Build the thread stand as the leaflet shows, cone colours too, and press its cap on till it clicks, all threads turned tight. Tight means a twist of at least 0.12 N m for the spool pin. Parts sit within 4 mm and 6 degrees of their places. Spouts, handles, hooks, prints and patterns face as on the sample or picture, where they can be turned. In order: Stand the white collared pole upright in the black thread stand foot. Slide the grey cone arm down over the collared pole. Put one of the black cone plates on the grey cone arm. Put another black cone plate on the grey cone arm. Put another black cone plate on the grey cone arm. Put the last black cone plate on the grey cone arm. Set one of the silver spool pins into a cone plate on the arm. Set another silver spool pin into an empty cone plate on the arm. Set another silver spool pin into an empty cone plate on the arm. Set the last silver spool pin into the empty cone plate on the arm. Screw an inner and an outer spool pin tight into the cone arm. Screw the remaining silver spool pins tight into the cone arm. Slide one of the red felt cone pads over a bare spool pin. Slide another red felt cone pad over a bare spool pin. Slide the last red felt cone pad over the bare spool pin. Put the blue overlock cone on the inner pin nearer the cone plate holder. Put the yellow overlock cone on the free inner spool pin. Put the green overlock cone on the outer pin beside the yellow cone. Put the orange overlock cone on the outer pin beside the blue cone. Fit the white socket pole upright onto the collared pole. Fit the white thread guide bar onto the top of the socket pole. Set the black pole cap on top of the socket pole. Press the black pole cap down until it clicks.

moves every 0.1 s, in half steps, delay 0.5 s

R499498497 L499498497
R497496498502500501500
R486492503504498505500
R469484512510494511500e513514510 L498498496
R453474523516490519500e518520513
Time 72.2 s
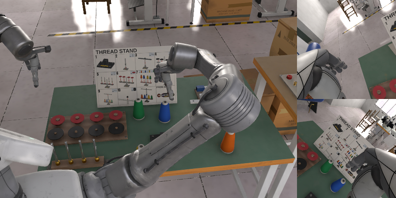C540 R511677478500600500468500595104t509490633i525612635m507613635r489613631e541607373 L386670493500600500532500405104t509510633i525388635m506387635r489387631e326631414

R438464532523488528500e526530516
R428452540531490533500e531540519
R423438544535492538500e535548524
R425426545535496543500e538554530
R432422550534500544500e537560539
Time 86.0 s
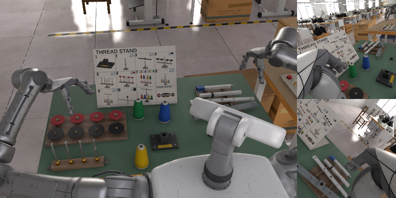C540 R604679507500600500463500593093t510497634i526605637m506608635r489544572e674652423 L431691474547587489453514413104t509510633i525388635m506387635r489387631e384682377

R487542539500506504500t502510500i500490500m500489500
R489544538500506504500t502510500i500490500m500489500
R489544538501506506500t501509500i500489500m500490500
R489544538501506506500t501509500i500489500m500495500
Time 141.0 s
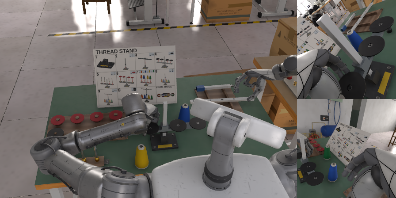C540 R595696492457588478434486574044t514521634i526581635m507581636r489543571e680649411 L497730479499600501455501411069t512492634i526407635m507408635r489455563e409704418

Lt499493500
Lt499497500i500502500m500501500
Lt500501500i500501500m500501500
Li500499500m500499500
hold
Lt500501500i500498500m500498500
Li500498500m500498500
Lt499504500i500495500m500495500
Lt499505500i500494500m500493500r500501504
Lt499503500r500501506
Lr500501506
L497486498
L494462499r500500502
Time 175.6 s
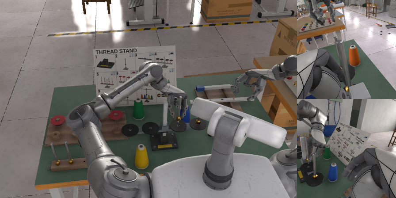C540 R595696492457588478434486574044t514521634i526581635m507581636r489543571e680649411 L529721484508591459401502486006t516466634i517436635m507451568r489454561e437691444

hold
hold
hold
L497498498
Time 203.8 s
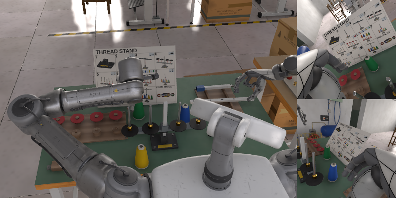C540 R595696492457588478434486574044t514521634i526581635m507581636r489543571e680649411 L478687475500600500530500405104t509510633i525391636m507387635r489456571e404657419

R466492514503448483500t500503499i500498499m500498499 L499480497500486500500t502489500i500509500m500510500e511472505
R467496512503448483500t501512497i499493499m499493498r500501498 L499484497500482500500t502489500i500510500m500511500e513470506
R466498510503448483500t500501500i500499500m500499500r500501500 L499490497501480498500t502489500i500510500m500511500e515462502
R464500508505448484500t500508498i499496499m500496499r500500499 L499494497501478498500t502489500i500511500m500511500e515462502
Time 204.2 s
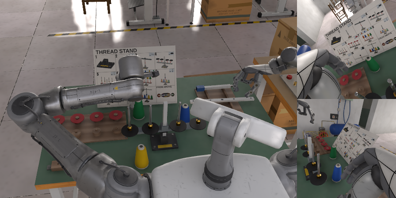C540 R592692494467590470421491560027t515528634i526572635m507572636r489543571e675650421 L478684475499600499533500405083t511498634i525398635m507401635r489456571e404653419

R465500507507448485500t499495502i500503501m500503501r500499501 L499498497500478500500t501490500i500511500m500511500e517462503
R467502508508448486500t499496501 L499500497500478500500t501492501i500511500m500511500e518464504
R468502506510448487500m500503501r500500501 L499500497500478500500t501492501i500511500m500505500e518466504
R467504503510448487500 L499502497500478500500t501493500i500510500m500504500e521466504
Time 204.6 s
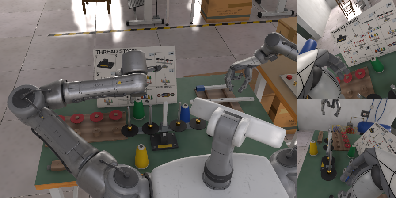C540 R586692497491593464403500525014t516536633i525567635m506567634r489544570e663653438 L478681475500600499545499410056t513485634i525410635m507415635r489456571e407645419

R468504502511448490500 L501500498502478501500t501497500i500505500m500503500e521466504
R471504501511448490500 L501500498502478501500i501500500m500501500e521466504
R472500499512448491500 L501500498500478500500t500495499i500501499m500502499r500500499e524464503
R472500497512450491500 L500500496500478500500t500499500i500501500m500501500r500500501e524466503
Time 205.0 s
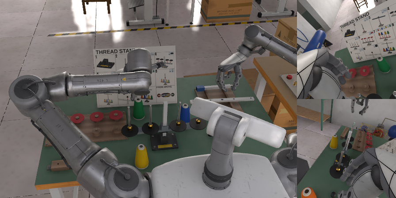C540 R580693499514595471401510486021t515532634i525570636m507569635r489543571e648654451 L478681475500600499559499419032t515474634i525424635m507428635r489456571e410637420

R474500493512448491500e452488520 L500500496500478500500t500499500i500501500r500500501e524466503
R474498489512448496500e459474513 L501500498500478500500t500496499i500502500m500502500r500500499e526466504
R472496485511448497500e465470507 L501500498500478500500t500501500i500499500m500499500r500500499e527466502
R465492476509448501500e466468505 L501500498500480500500t500501500i500501500m500499500r500501500e528468501
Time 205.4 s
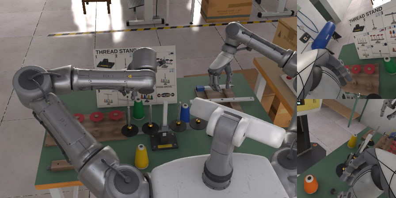C540 R574694500529595487415519451022t515531634i525570636m507569635r489543571e636654458 L478682476500600500572500430024t515469634i526429635m507430635r489456571e415629420

R456486468504448505500e464470506 L501502498500480500500r500500501e528468501
R439480462496450510500e456468506 L499502497500482500500e527472502
R420476458489454517500e443480512 L499504497502484501500e525480506
R405478456482458522500e432500519 L499510497502482501500i500499500e526484507
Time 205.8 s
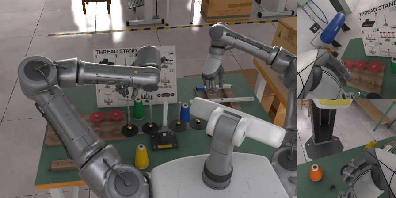C540 R568694500533594509441528424022t515531634i525570636m507569635r489543572e628649461 L478682475500600500582500443019t516466634i526430635m507431635r489456570e420621420

R402484461477462521500e424516524 L501518498500482500500e526488511
R410494468476468520500e424522521 L503526499500484500500
R421506472478476517500 L501536498500490500500
R443516479485484512500 L499532497500494500500
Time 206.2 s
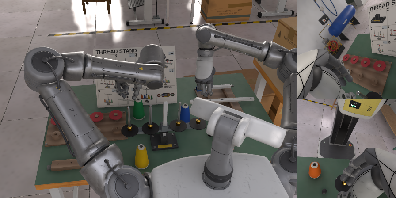C540 R555690492521596518472524407022t515531634i525570636m507570635r489543572e620642462 L478683475500600500589500455022t515468634i526431635m507430635r489457571e425615419

R468526487491492506500 L499516497500498500500
R488524493495496504500
R496514495 L504498498
hold
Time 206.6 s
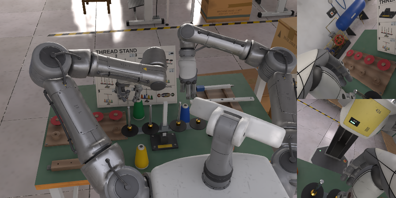C540 R534689485504600504493504400022t515531634i525570636m507570635r489543572e604646466 L478689476500600500594500466022t515468634i526430635m507430635r489457571e429614422

hold
hold
hold
hold
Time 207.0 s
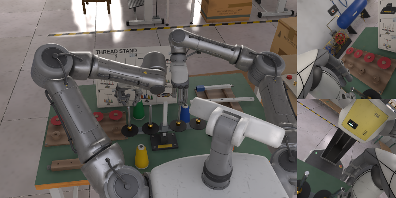C540 R529694483500600500498500400022t515531634i525570636m507570635r489543572e600650467 L478691476500600500594500467022t515468634i526430635m507430635r489457571e429615423

R506498499 L503498499
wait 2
L502498497
hold
R499502497t500502500i500497500m500498500 L499502497t500499500i500501500m500501500
R498514496t500503499i500498499 L498518496t501496500i500504500m500504500
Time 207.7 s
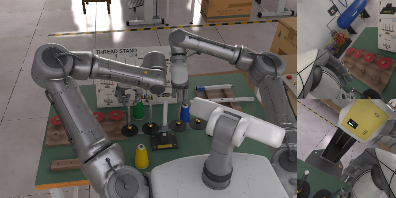C540 R530694483500600500498500400022t515531634i525570636m507570635r489543572e601650467 L478691476500600500594500467022t515468634i526430635m507430635r489456571e429615423

R497526498t501512497i500493498m500494498r500500498 L497534498
R497528498t500503500i500498500m500498500r500500499 L497538498i500501500m500501500r500500499
R497522498t500506499i500497500m500497499e497510501 L497532498t500501500i500501500m500501500r500500499
R498512496t499495502i500502501m500501501r500500501 L498518496t500501500r500501500
Rt499497501i500501500 Lt500496499i499503499m500503499r500500499
